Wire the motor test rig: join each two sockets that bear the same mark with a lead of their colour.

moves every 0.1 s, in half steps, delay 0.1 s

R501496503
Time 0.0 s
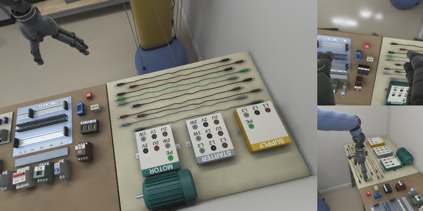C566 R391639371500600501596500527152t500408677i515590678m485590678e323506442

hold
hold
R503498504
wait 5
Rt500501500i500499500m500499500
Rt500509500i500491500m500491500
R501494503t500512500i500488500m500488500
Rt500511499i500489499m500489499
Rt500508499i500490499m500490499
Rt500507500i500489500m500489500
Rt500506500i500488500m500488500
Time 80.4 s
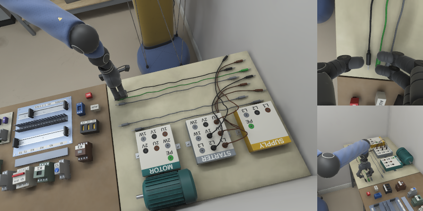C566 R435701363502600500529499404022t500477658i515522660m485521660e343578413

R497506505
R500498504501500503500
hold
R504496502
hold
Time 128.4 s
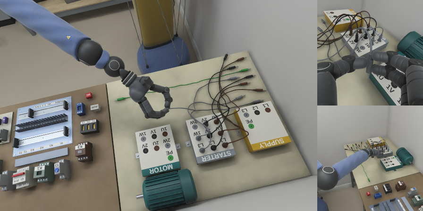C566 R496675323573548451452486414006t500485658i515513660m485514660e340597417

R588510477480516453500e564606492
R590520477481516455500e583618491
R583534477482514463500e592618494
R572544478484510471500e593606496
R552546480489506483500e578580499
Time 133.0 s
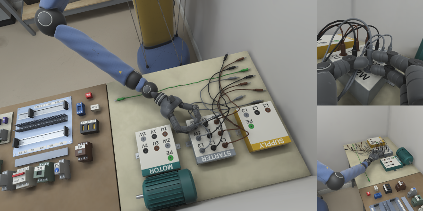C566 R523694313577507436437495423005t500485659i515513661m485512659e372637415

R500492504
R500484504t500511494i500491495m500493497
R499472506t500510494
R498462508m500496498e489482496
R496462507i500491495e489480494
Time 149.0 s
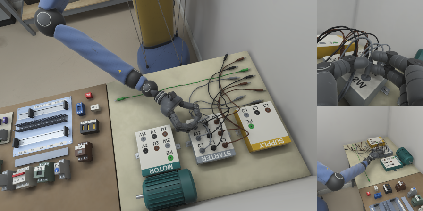C566 R524689313577503436438482424003t500486659i515512661m485512661e370638416

R501512503t500507496m500493496
R501510503t500504498i500496498m500495498
R500508504
hold
hold
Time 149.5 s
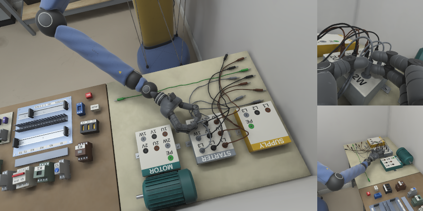C566 R523691313577503437438482423004t500485659i515512661m485512661e371639416

hold
R503510504
R503514504501500503500
R500518504
R500516504
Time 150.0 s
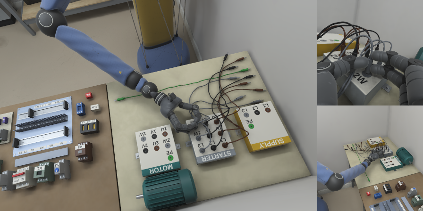C566 R523692313577504437438482423004t500485659i515512660m485511661e371639416

R503516504
R502518505
R500520504t500506496i500494497m500495497
hold
Rt500507496i500493497
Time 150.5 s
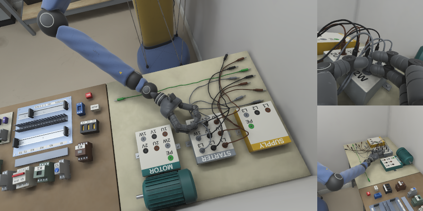C566 R523693313577503437438482424005t500485659i515513661m485511661e372640417

hold
Rt500508495i500492496m500493496
R500522504
R500524504
R499526506503500504500t500510494i500491496m500492496
R499528506
hold
Rt500511493i500490495m500491495
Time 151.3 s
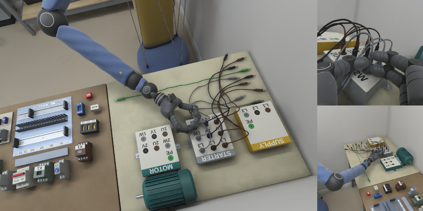C566 R523693313577504437438482423004t500485659i515513660m485511661e372640417

hold
hold
R499530506t500512492i500488494m500490494
R499532506
R499534506
R499536506t500514491i500487494m500489493
Re504504500
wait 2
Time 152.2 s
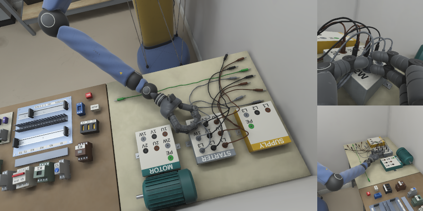C566 R523694313577503437438482424004t500485659i515513660m485511661e373641417

R502512505t500515490i500486494m500488493
R503500504t500510493i500491496m500493495
R504498502t500499498i500501499m500503498
Rt500492500i500508500m500510499
R503496504t500491501i500509501m500511500
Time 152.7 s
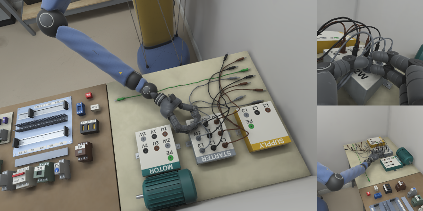C566 R523694313577505437438482423005t500485659i515513659m485511660e372640416

R499494506t500491501i500510502m500511501
R486486517t500493500i500504501
R468474530i500501500m500501500e458480509
R452446542501498503500t500498499e434460512
R442422548502498505500t500502500m500498500e415438513
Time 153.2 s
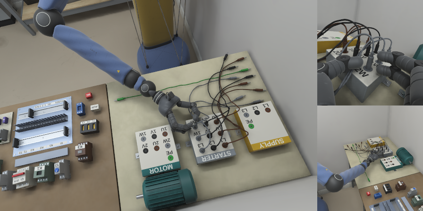C566 R520692316577505437438482423026t500474659i515522660m485524660e367638418

R433416555507494515500t500503500e398412515
R425426562513490526500e391396520
R418440562516488534500e393384525
R414456565517486539500e404384529
R412472561518484542500e417390530
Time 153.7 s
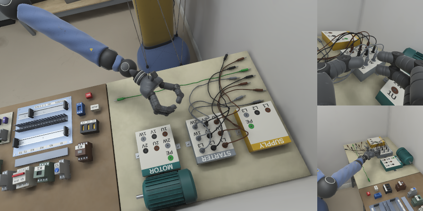C566 R502675330578523441445478419023t500477658i515522660m485522660e341615423

R413486559519482545500e434404528
R414496558518480546500e451416523
R414502553519480549500e467424514
R413508550518480551500
R415512547518478551500
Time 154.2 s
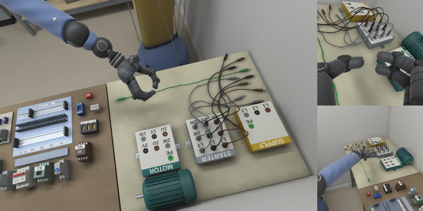C566 R478673346569559458467474409022t500477658i515522660m485522660e324591430

R417518543518478551500
R418524537520478552500
R421534527519476554500e539466458
R422542517519476554500e555472446
R427552504517476553500e565480440
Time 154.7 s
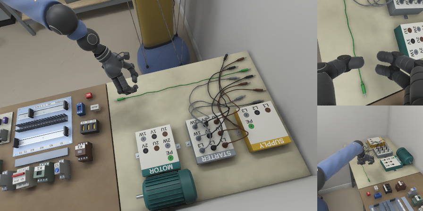C566 R455680357543588480496479402022t500477658i515522660m485522660e326581427

R432562495518476551500
R442566489515478547500
R451568489512480541500
R467562493509486530500
R481550497504492518500
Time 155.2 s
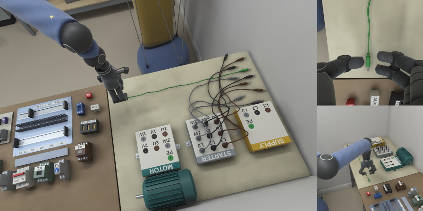C566 R437696356508600497522496402022t500477658i515522660m485522660e342579413

R493526501
R498506504501500503500e511498492
Re507496495
hold
R502498501
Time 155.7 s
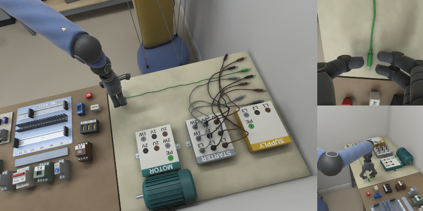C566 R434703355501600500525500403022t500477658i515522660m485522660e348580409

hold
hold
R503504504
R503514504t500501499i500498499m500498499
R503522504t500502500i500496500m500497500
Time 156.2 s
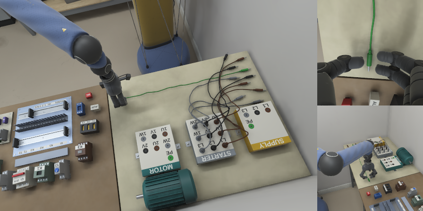C566 R435704355500600500525500403022t500477658i515522660m485522660e348581409

R503524504t500501500i500499500m500499500
R503522504499502502500t500502499i500498499m500498499
R501518503t500499500i500499500m500499500
R501512503t500501499i500498499m500498499
R501506503t500502501i500498501m500498501
